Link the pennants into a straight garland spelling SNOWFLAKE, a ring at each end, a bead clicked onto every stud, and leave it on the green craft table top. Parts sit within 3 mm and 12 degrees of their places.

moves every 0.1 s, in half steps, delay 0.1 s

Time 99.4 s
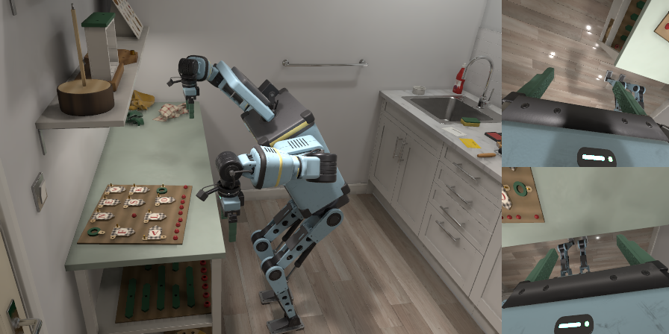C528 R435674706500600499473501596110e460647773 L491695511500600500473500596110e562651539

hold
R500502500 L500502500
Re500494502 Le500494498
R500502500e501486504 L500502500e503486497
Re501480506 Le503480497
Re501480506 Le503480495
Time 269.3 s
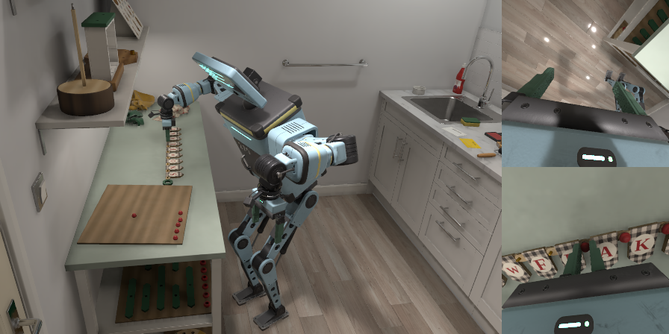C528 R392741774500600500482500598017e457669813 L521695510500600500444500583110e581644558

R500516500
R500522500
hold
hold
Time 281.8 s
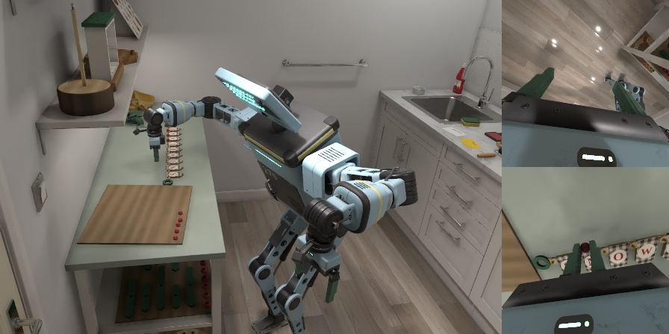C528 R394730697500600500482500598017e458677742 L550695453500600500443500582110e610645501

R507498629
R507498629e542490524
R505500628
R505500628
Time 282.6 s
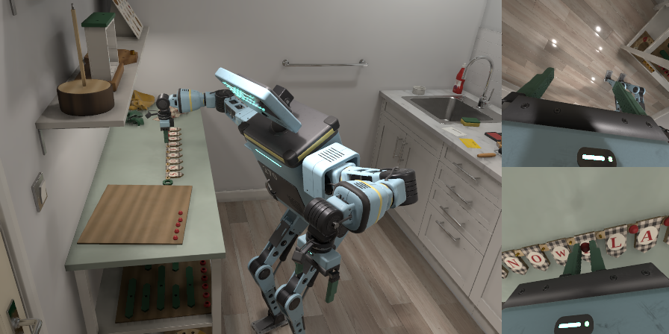C528 R395731751500600500482500598017e472672750 L550694453500600500443500582110e610645501

R500530516
R500520502
hold
hold
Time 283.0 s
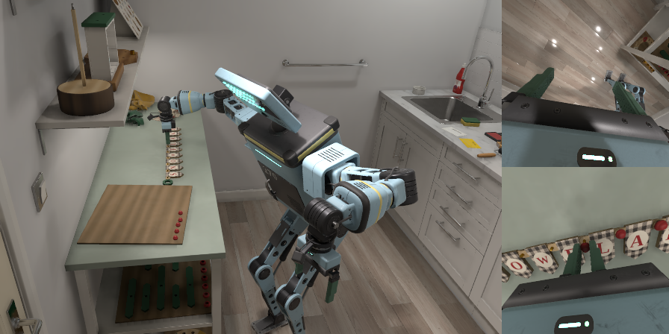C528 R395737757500600501482499598017e471673750 L550695453500600500443500582110e610645501

hold
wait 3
R499506498
R499514498
R499518498
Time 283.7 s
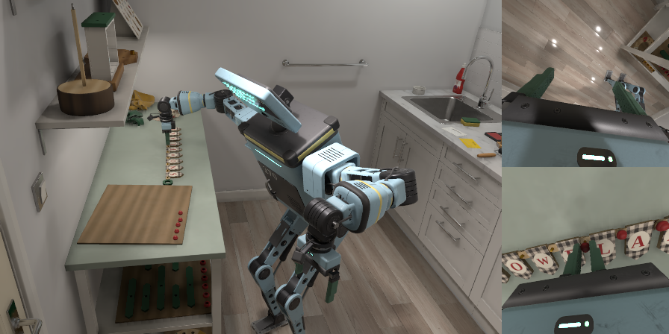C528 R395738757500600501482499598017e471673750 L550695453500600500443500582110e610645501

R498518500
R500518500
R502518500
R500516500
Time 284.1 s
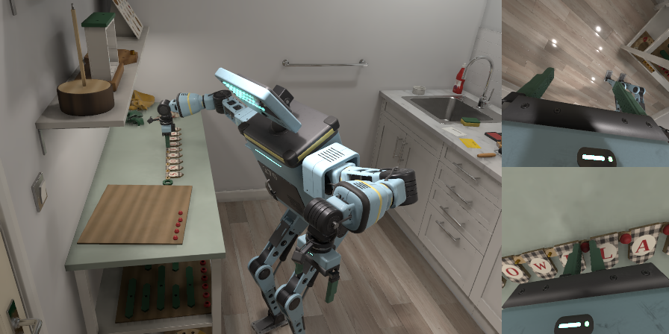C528 R395741757500600500482500598017e470673750 L550695453500600500443500582110e610645501

R500522500
hold
hold
R502514500499498498500
R502506500
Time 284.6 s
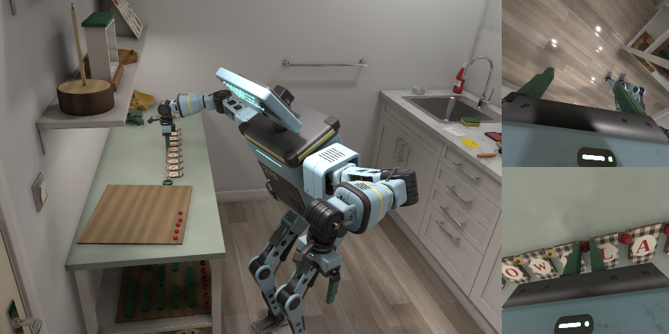C528 R395741757499600500482499598017e470673750 L551695453500600500443500582110e610645501

R500500500
R500494500
R500492500
hold
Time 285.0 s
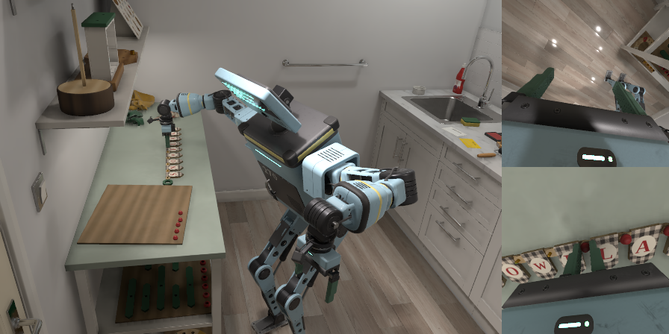C528 R394741757500600500482500598017e470673750 L550695453500600500443500582110e610645501

hold
hold
hold
R502504500
R502506500
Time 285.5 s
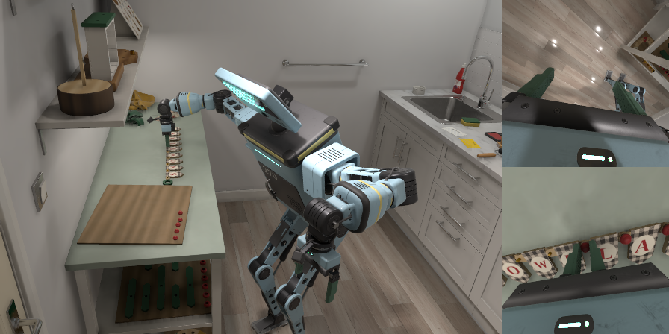C528 R395740757500600500481500598017e470673750 L550694453500600500443500582110e610645501

hold
R500502500500500500516
hold
hold
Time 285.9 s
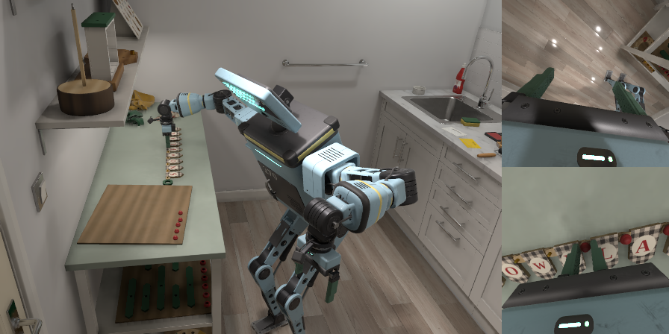C528 R395741757500600500482500598028e470673750 L550694453500600500443500582110e610645501

hold
R498496500
R498486500
R500472498
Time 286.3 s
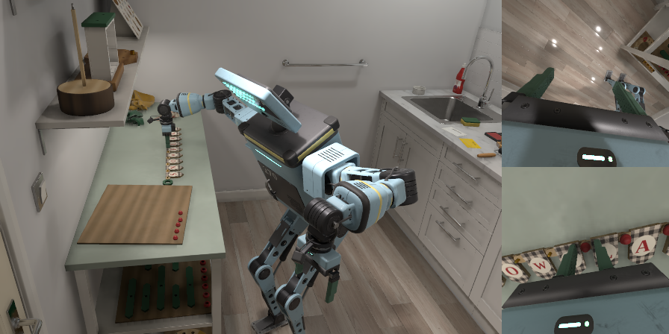C528 R395741757500600500481500598033e470673750 L550694453500600500443500582110e610645501

R506454485e511500507
R508444465
R517460428
R527484395
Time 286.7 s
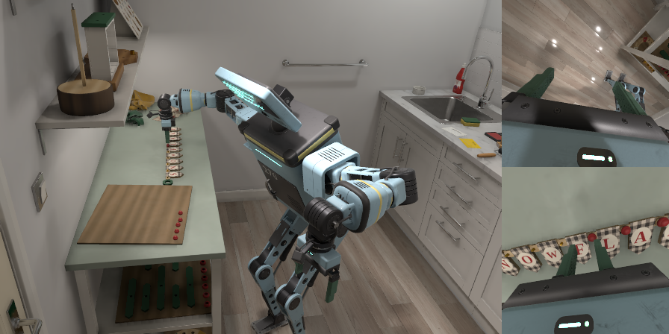C528 R396731752500600500481500598033e473673751 L550694453500600500443500582110e610644501

R528498379500500500500
R529500377
R529502375e496508499
R532502374
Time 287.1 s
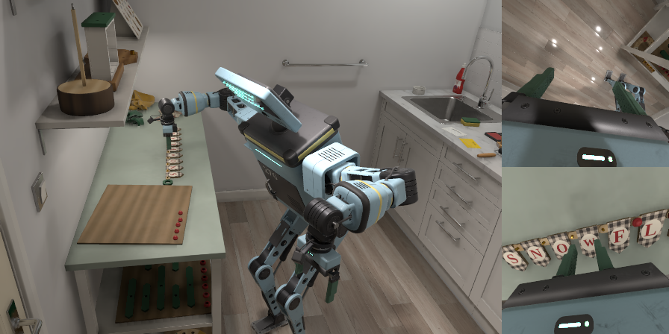C528 R403730726500600501481499598033e476671752 L550695453500600500443500582110e610644501

R530500373
R531500376
R531502376
R529502375
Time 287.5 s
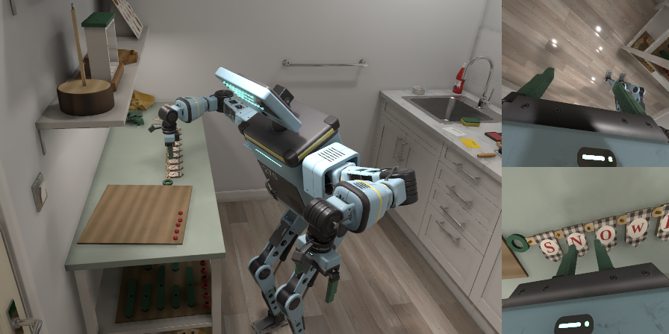C528 R411730700500600501481499598033e471673750 L550695453500600500443500582110e610644501

R529502375
R529502377
R529500377498500501500
R531500378
